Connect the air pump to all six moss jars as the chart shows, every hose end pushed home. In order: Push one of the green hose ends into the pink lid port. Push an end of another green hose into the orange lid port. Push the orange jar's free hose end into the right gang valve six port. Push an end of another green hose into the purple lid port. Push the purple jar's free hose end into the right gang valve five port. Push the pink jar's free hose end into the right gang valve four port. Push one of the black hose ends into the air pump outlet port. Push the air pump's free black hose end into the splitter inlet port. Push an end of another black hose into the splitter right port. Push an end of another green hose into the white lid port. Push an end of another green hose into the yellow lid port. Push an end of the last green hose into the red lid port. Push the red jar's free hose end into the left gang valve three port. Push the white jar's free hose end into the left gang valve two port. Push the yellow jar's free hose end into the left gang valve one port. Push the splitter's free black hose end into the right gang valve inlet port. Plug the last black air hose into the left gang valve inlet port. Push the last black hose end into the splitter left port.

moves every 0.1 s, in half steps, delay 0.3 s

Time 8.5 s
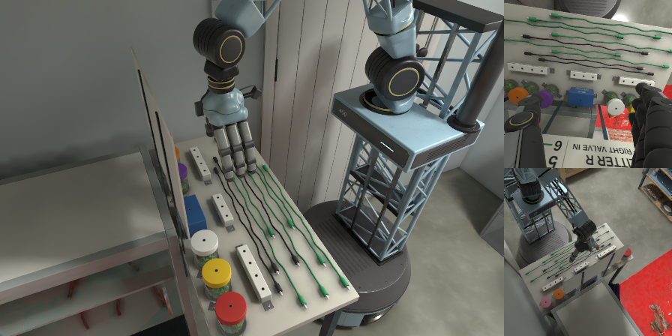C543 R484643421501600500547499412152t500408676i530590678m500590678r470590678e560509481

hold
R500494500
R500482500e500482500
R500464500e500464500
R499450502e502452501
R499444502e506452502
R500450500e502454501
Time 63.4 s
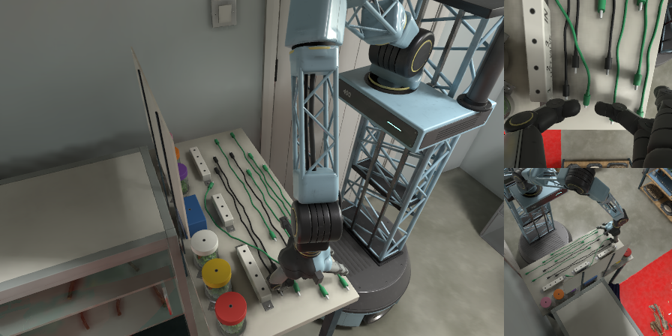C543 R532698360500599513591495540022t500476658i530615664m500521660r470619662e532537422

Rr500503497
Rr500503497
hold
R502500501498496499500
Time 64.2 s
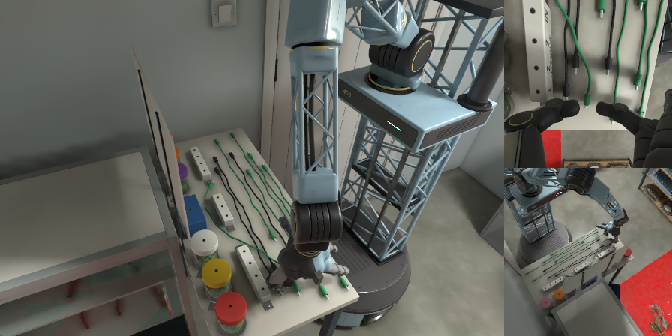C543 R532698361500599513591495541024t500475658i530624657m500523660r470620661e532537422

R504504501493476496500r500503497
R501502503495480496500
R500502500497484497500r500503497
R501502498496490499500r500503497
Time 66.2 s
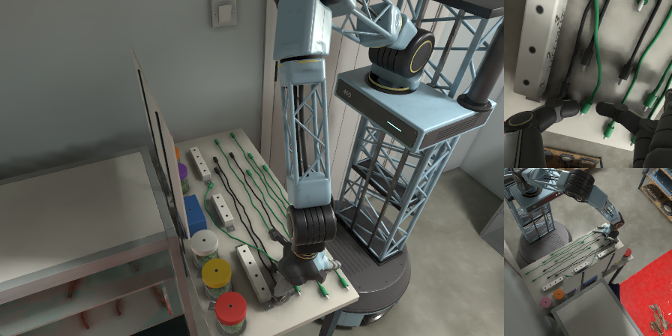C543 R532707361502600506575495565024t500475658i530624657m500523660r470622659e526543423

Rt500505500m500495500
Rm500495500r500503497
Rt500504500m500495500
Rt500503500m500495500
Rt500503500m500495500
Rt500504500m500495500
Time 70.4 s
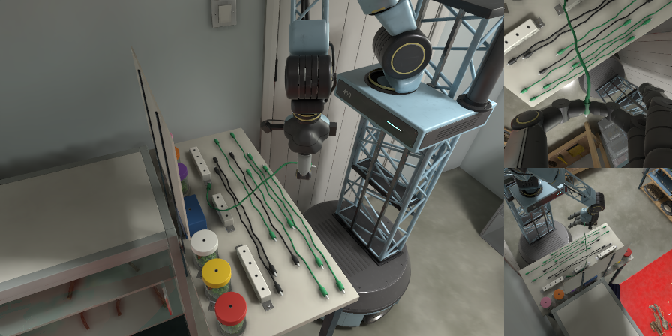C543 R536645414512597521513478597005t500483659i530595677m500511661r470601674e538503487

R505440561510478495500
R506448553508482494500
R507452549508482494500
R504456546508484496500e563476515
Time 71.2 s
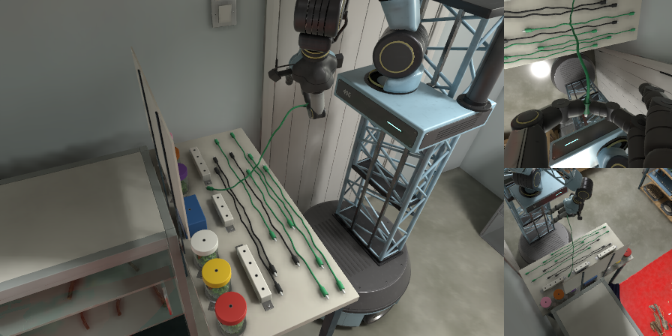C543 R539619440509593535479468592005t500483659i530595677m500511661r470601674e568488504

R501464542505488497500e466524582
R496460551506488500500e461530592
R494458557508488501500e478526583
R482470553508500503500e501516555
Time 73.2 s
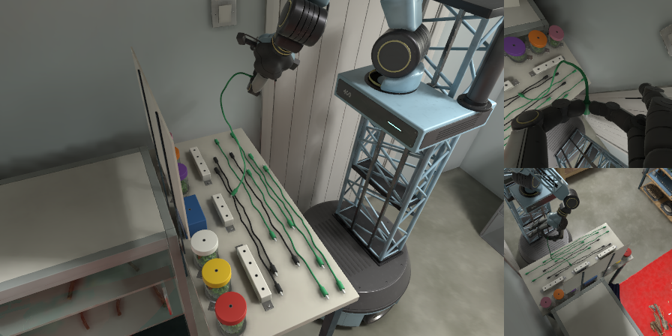C543 R502620473464574556529451582004t500484659i530595677m500511661r470601674e565490510

R455520515525498532500
R451522515527496532500
R446526516529494533500
R444528517528494535500
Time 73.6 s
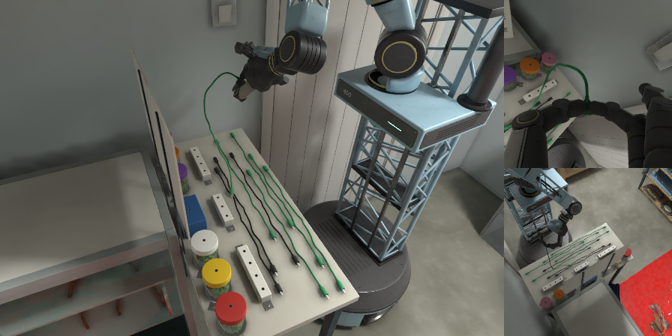C543 R493623476448555565540448576004t500484659i530595677m500511661r470601674e546498506

R432538520522490535500e400590464
R416550523515484537500e406596479
R408562524503480535500e432576471
R406566521489476532500e452558480
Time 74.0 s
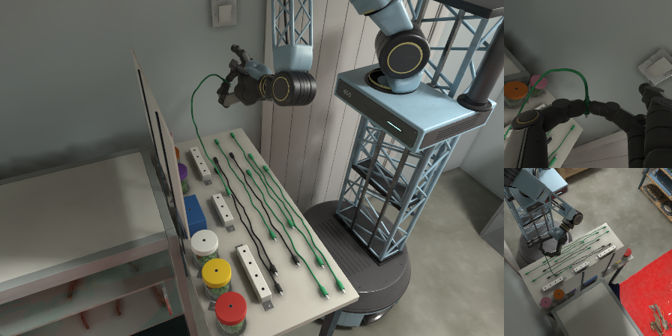C543 R481628480437529572550444566004t500484659i530595677m500511661r470601674e526512496

R408566516478474528500e466542482
R405568519471472524500e468542500
R403572520470470521500
R405574519468470519500
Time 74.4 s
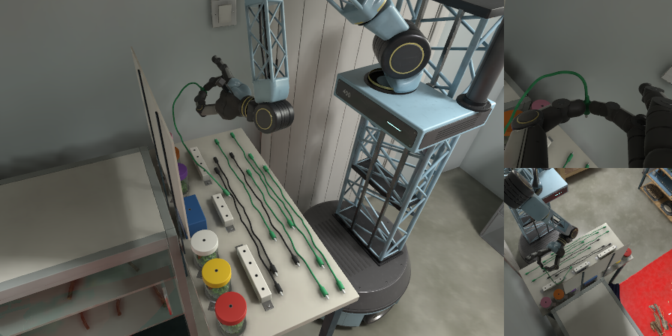C543 R463639485425511565555455571004t500484659i530595677m500511661r470601674e512527492

R411578519470474515500
R421582516473476512500
R435580510478480509500
R451574509484486505500
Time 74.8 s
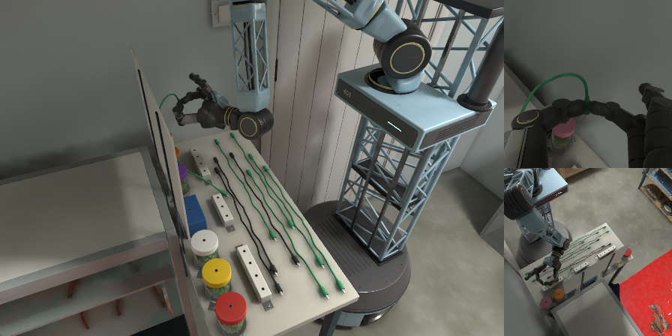C543 R442653489413509548546480587004t500484659i530595677m500511661r470601674e504538495

R466564506491490503500
R478554501493492502500
R487536500
R494516500
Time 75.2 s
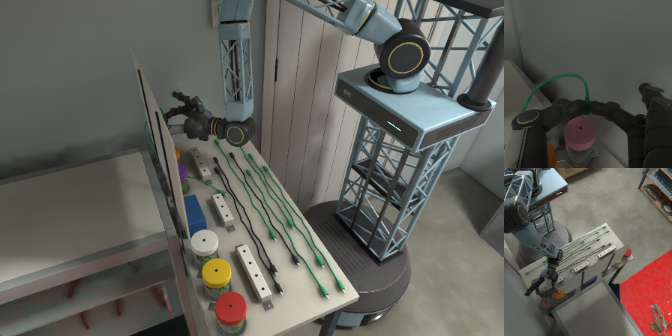C543 R428669491407508536536497593004t500484659i530595677m500511661r470601674e496553503

hold
hold
hold
hold
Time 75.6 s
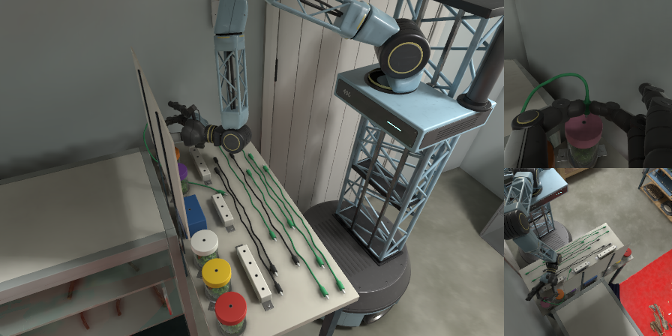C543 R425676492406508533533500594004t500484659i530595677m500511661r470601674e493560504

hold
hold
hold
hold
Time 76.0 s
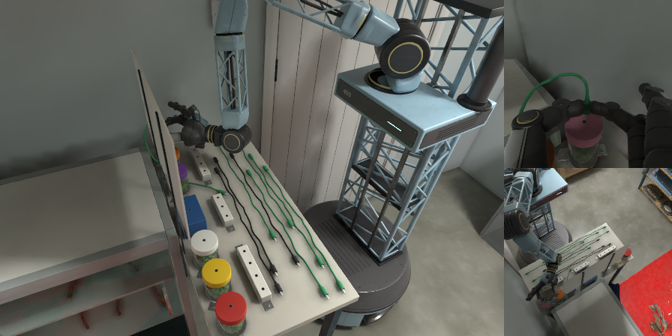C543 R425676492406509533533500594004t500484659i530595677m500511661r470601674e493560504

hold
hold
hold
hold
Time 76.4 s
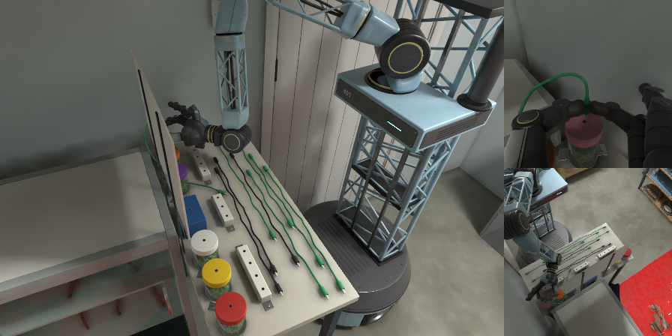C543 R425676492406509533533500594004t500484659i530595677m500511661r470601674e493560504

hold
hold
hold
hold
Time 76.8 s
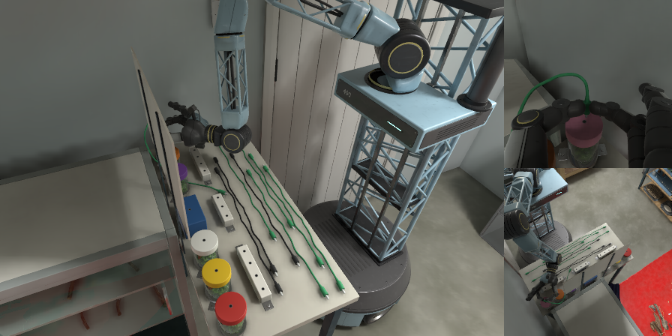C543 R425676492406509533533500594004t500484659i530595677m500511661r470601674e493560504

R499506497501500503500
R497512495
R497514495501500503500
R499508497
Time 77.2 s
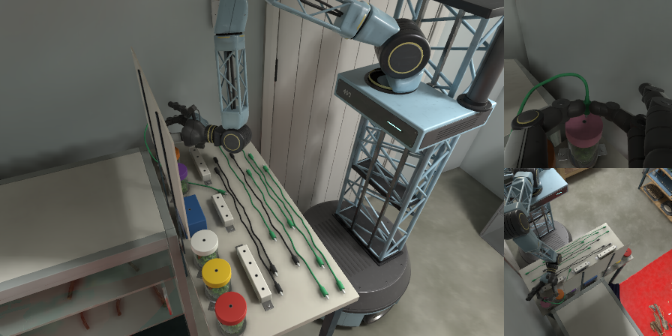C543 R425676492406509533533500594004t500484659i530595677m500511661r470601674e493560504

R500508500
R500508500
R501510498
R501508498
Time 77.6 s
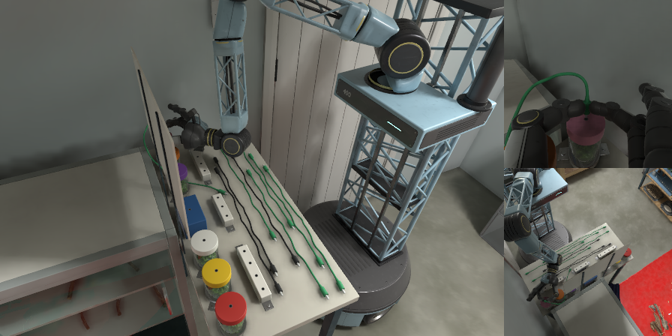C543 R424679491406507533533500594004t500484659i530595677m500511661r470601674e492563503

R503506499
hold
hold
R500504500
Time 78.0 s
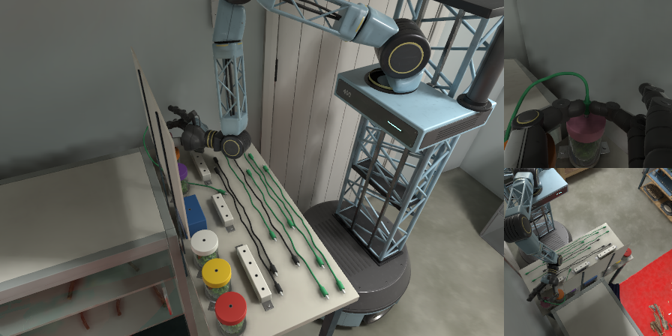C543 R424680491406507533533500594004t500484659i530595677m500511662r470601674e491565502

R500506500
R500508500
R500510500
hold
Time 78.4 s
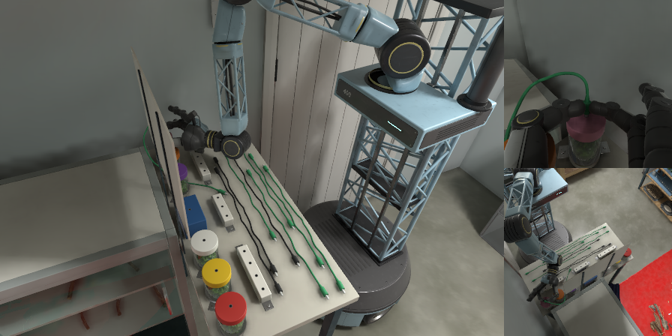C543 R424680491406507533533500594004t500484659i530595677m500511662r470601674e491565502

Rt500518488i500500499m500471478r500499500
hold
hold
R503510499r500497501
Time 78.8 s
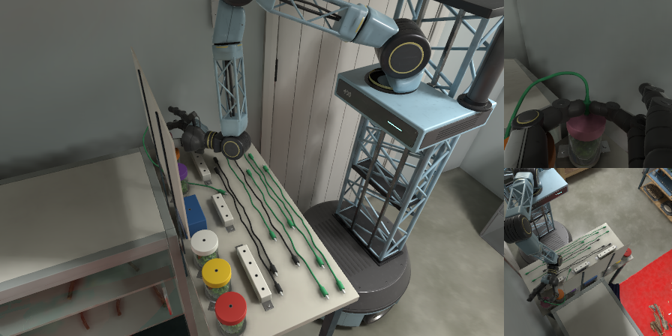C543 R424681491406507533533500594004t500484659i530595677m500512662r470601674e491566502

R503514499
R503518499r500496502
R503520499
R503516499
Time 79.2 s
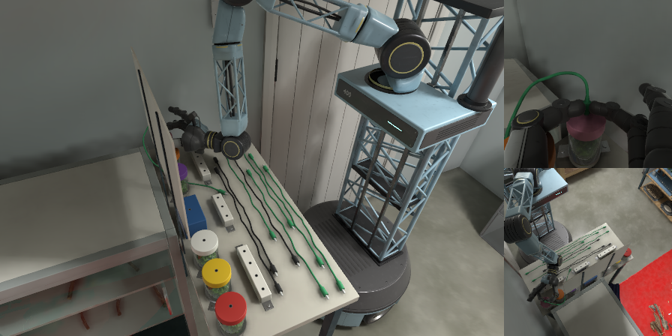C543 R424681491406507533533500594004t500484659i530595676m500511662r470599675e491566502

R503514499m500472479
hold
hold
R504506499t500510495m500484491
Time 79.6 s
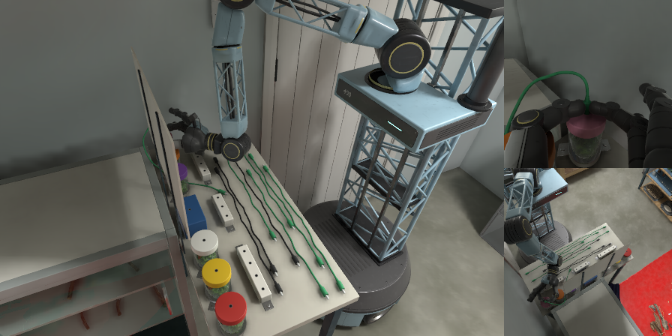C543 R424683491406506533533500594004t500484659i530595676m500511662r470595676e490568502

R505500497t500499500m500499500
R505498497m500501500
R508494496
R523484487497500495500t500499500m500501500
R542472474496502488500t500498500i500502499m500502500r500502499
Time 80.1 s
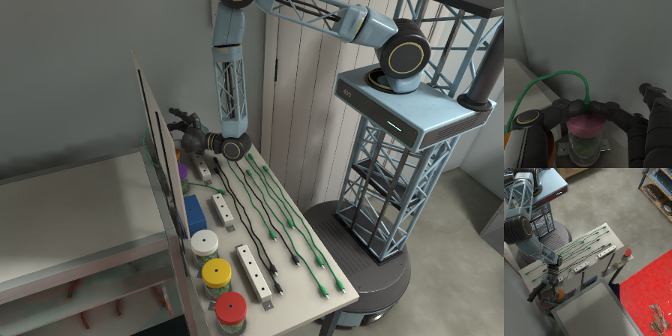C543 R424683491406507533533500594004t500484659i530595676m500512662r470595676e491567502

R563460458494504481500t500495499i500511495m500506499r500511494
R576456443492506474500t500493499i500516491m500508498r500517491
R584458425489508465500t500492499i500517490m500509498r500516490
R589458412485508457500t500496500i500516489r500514490e554398491
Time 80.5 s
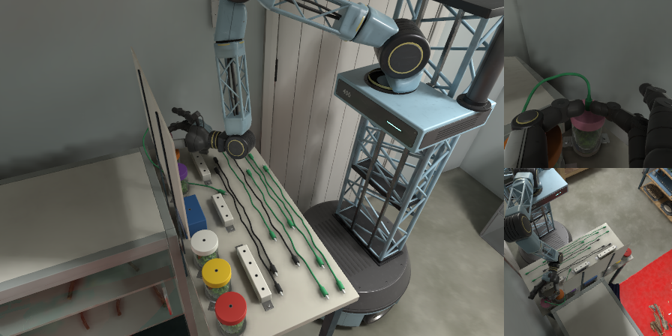C543 R429680488406511533533500594007t500483659i530595676m500513662r470595676e492562502

R587460403482510454500t500498500i500512492m500503500e559398493
R586464402480510451500i500509493r500508493e563404494
R585466398481510449500i500506495e563414496
R583466397479510449500e557426500
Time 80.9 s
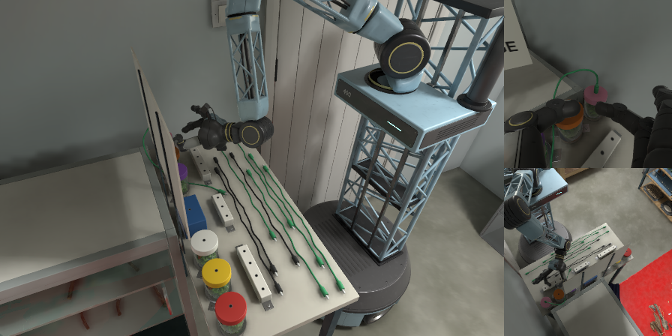C543 R446671473413534535537500593023t500475658i530614665m500522660r470612667e501543499

R582468399477512448500i500505496r500506495e549442506
R582472399477512450500e535460510
R587480398475514454500i500502498e516482508
R587486398477518456500r500506495e499502504
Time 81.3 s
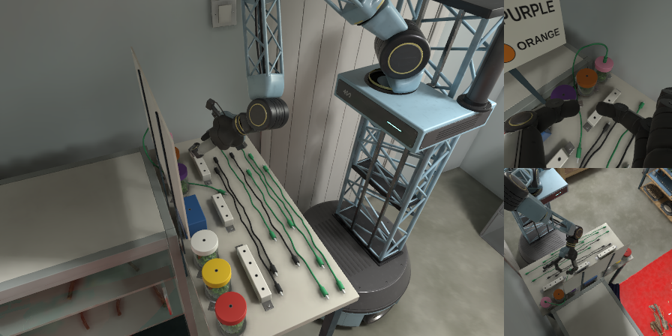C543 R465665453432565534543498590024t500475658i530621660m500523660r470614666e513526498

R590502401477524463500e482520492
R591516404477530467500e470534477
R594528407479536474500r500505496e463540465
R593536411480538478500r500505496
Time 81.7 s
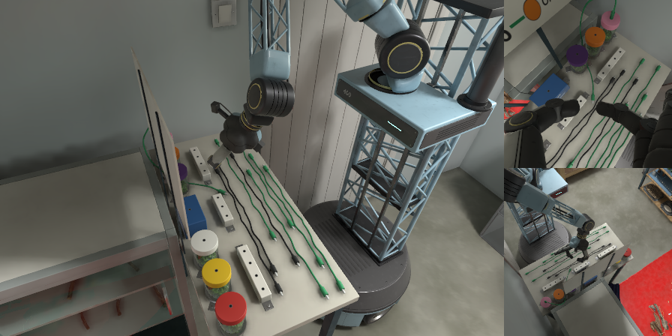C543 R483661432459587527552497585025t500475658i530625657m500523660r470616664e517521498

R597542412481540481500r500505496
R596544414480540483500r500504496
R596544414480540485500r500503497e475542447
R597544417479542487500e480540447
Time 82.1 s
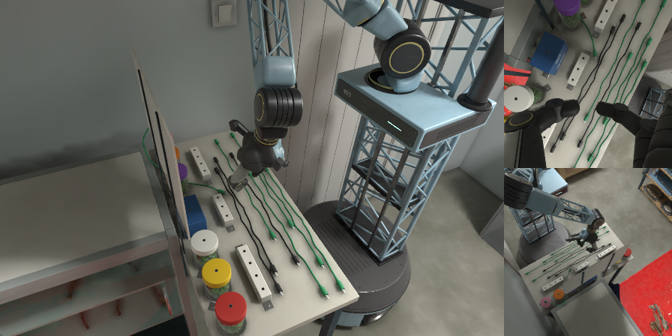C543 R503665413482596521570498571025t500475658i530625657m500523660r470620661e511528491

R598544417479542489500e486534442
R598544417478540490500e494528437
R598546415477540492500e501522429
R598546417477540494500e510518421
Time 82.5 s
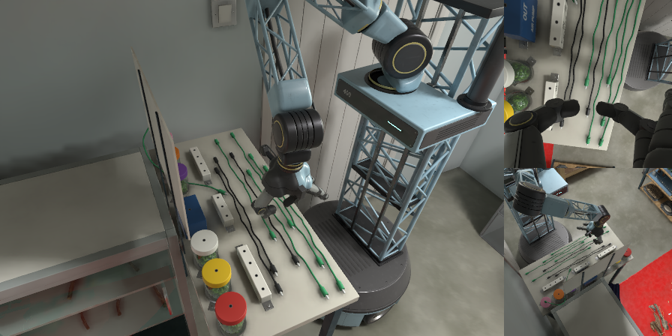C543 R523674396496599511588498548025t500475658i530625657m500523660r470624657e506536478

R591548423476538496500e515514417
R582550431478534497500e520516414
R569552445482528498500e518522420
R555554455485522499500
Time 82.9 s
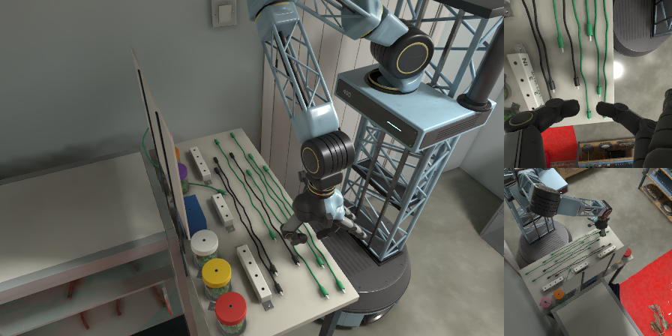C543 R543684378502600497598499521025t500475658i530625657m500523660r470625657e507541462

R541550467487516500500
R527542475492510499500
R515524488494506500500
hold
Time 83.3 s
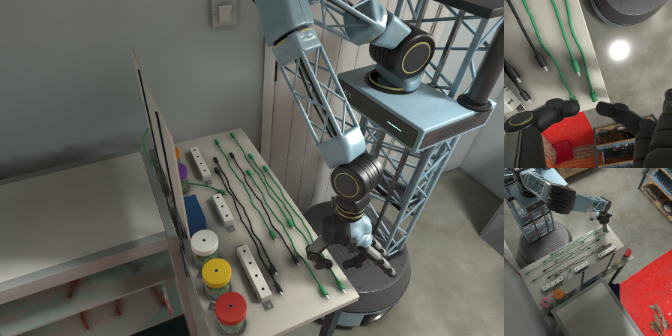C543 R558694366501599485600499500025t500475658i530625657m500523660r470625657e511545445

R502500501
hold
R501502498500498500500t500499500m500501500
R500500500504488499500t500498500m500502500
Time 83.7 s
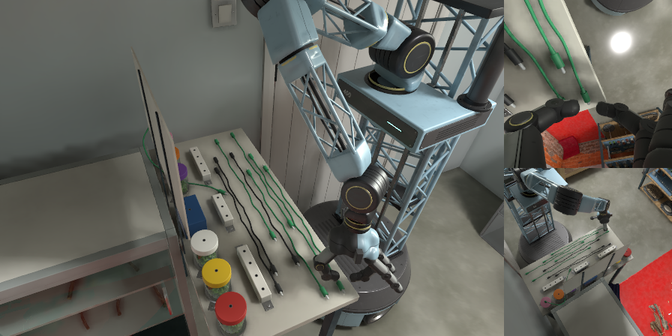C543 R561700363500598481600499495025t500475658i530625657m500523660r470625657e511549439

R499498502506476500500
R499498502510462501500
R501500503512452502500
R503500503513444504500e494518492
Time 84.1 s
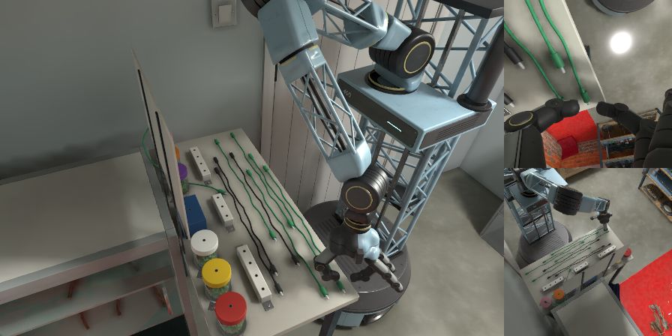C543 R562700363501598481600499498026t500474658i530625657m500524660r470625657e511549439

R501498503515440505500
R501498504516438508500
R503498503514436509500
R505498504513436513500
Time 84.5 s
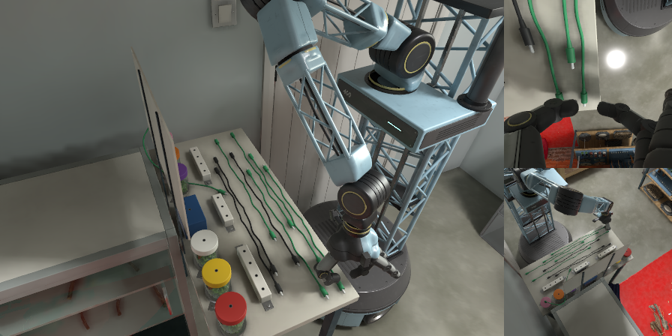C543 R562700363503599489595500530028t500473658i530625657m500525660r470625657e511551438

R503498503510436514500
R503498503510436514500e518500472
R504498506508436515500
R504498506505438516500
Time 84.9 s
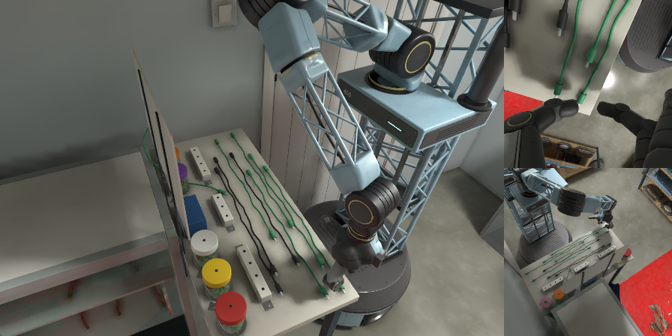C543 R562700364499600500572501570028t500473658i530625657m500525660r470625657e512553434

R504498506505438516500
R504498506503436516500
R504498508501436517500e522482484
R503498509497438516500
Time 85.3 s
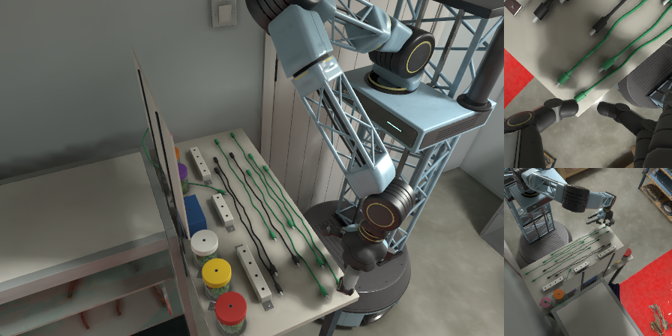C543 R563699365488599502533502594028t500473658i530625657m500525660r470625657e516552429

R503498509497438516500
R502498507496436513500
R504498508496436511500
R501498511500436506500e496484520
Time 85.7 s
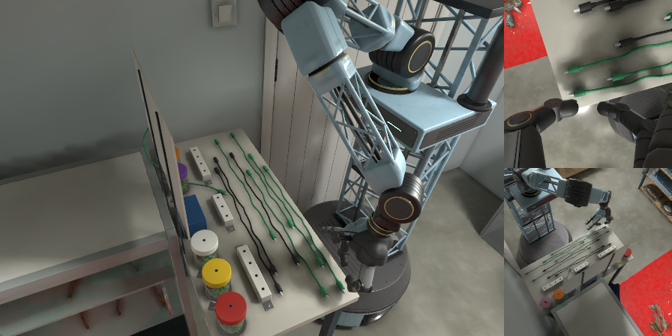C543 R563699367477597494487503599028t500473658i530625657m500525660r470625657e521548426

R499498510503436503500
R496498507508436501500
R496498507513436500500
R496498505517438499500
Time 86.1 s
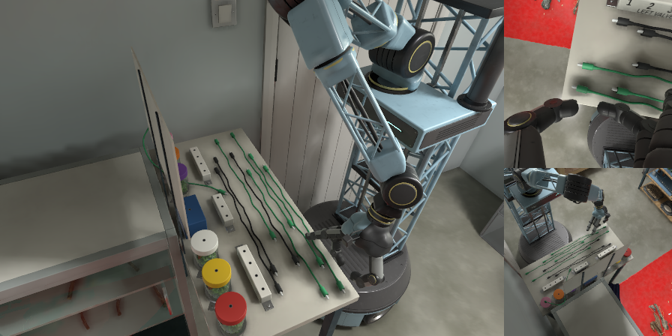C543 R564699368475595481443502582028t500473658i530625657m500525660r470625657e523544427

R496498505518440502500e525468502
R496496505518440504500
R498498506517440506500
R496496505518438508500
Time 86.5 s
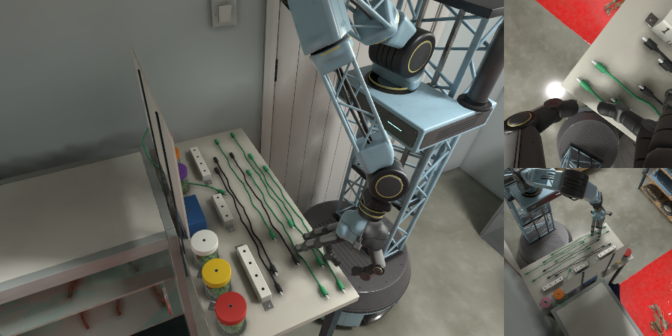C543 R563699369484596479412496548028t500473658i530625657m500525660r470625657e525538430

R496498505518438510500e523486487
R499498504515438511500
R497500508513440513500
R500498506511440516500
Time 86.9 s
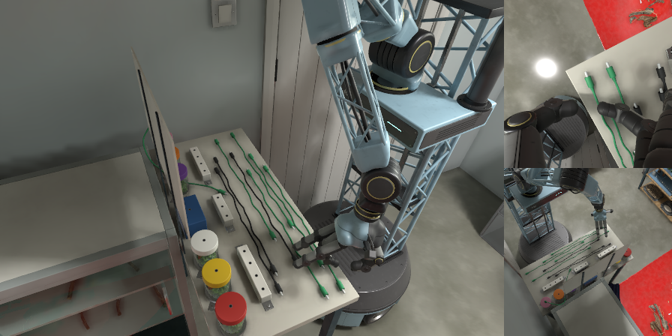C543 R563698371488598484401488505028t500473658i530625657m500525660r470625657e531532428

R500498506509440518500
R498498506507440517500
R496498507505440516500
R498498506503440516500e512492496
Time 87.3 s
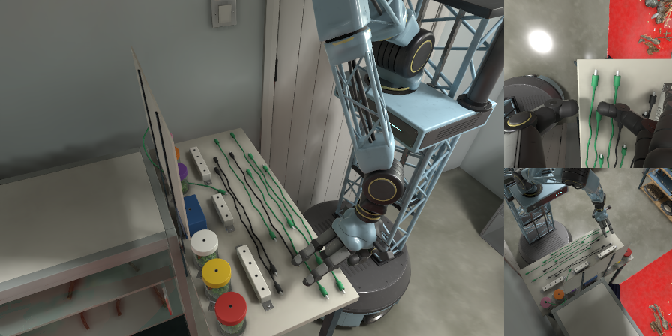C543 R562698372485598487410481461028t500473658i530625657m500525660r470625657e535530426

R499498504504440514500
R498496499503440509500
R499494496504438508500
R498494493505436504500e514482509
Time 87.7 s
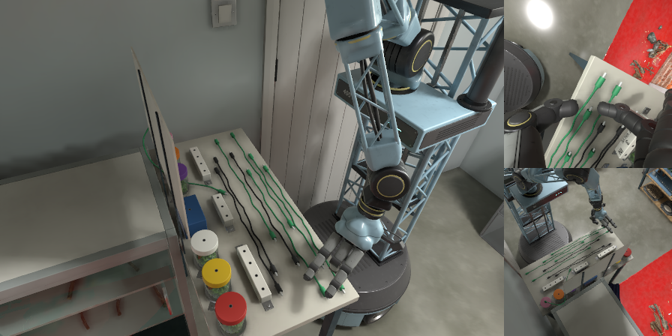C543 R562698373479596483439473425028t500473658i530625657m500525660r470625657e540528424

R497492489508436503500
R496492486509436503500
R499490485509436503500e551472487
R498492487509438503500
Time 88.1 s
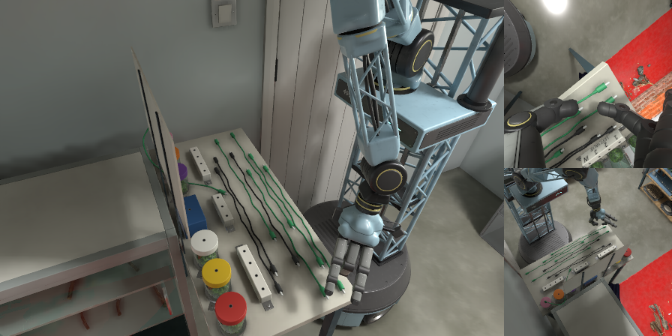C543 R561697372483596476480473406028t500473658i530625657m500525660r470625657e542525424

R496492486507442504500
R498492487507444504500
R498492487506446506500
R498492487506448506500
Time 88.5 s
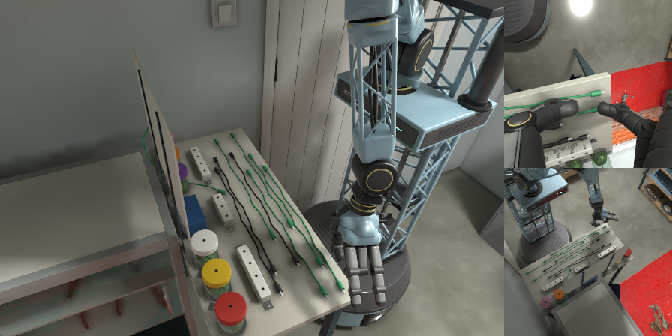C543 R561695369492597477525479405028t500473658i530625657m500525660r470625657e552519422

R499496489506444508500
R499494485506440508500
R498498487503440509500e536502480
R500504487503444509500e515508486
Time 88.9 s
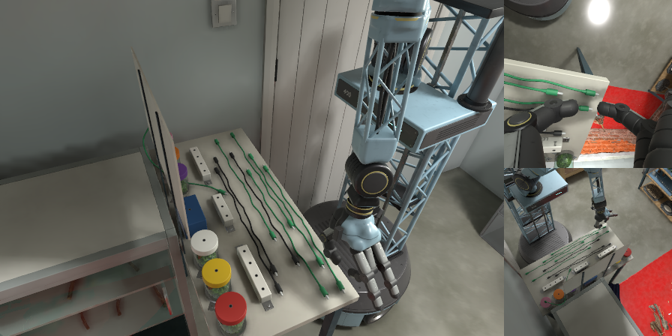C543 R561694366497598478561485422028t500473658i530625657m500525660r470625657e568516416

R499516489501450509500e489516488
R497526491500458506500e475522487
R500534494501468504500e462528487
R499532496501478504500e461528491
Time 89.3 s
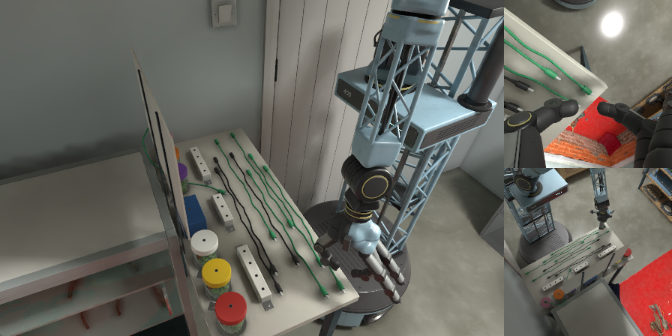C543 R561694364500598480589491455028t500473658i530625657m500525660r470625657e575516412

R499518497499488502500e474516496
R500506500e489506501
hold
hold
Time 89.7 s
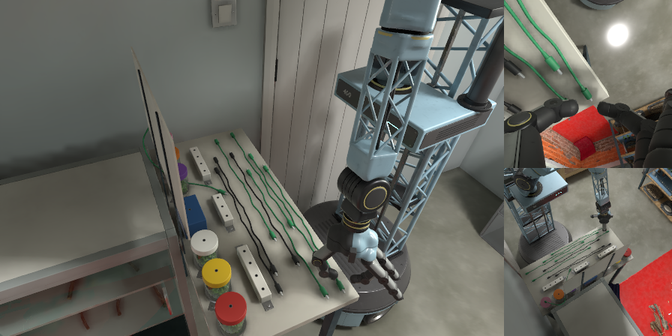C543 R561700362501598481597495478028t500473658i530625657m500525660r470625657e569521409

R499498502499512497500t500502500m500498500
R501500504497526497500t500503499i500499501m500496499r500499501
R499500508497540497500t500502500i500500499m500499500r500501500
R499500508496550494500t500502499i500499501m500497499r500499501
